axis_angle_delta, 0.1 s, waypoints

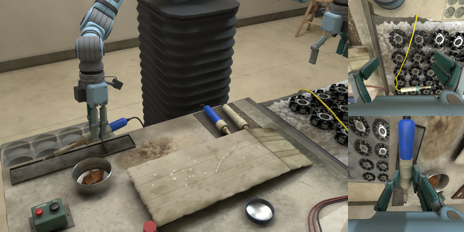R 432 -511 68, 16 -11 -98, 97 18 14, 30. L 553 212 186, 0 0 -100, 0 100 0, 120. Camera 1188 -651 627, -73 37 -57, 45 89 0

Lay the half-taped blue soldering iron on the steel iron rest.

right position: 0.6 -3.8 0.1; rotation: 0.10 0.10 -0.99 10.4; gripper: 1.5
left position: 0.0 0.0 0.0
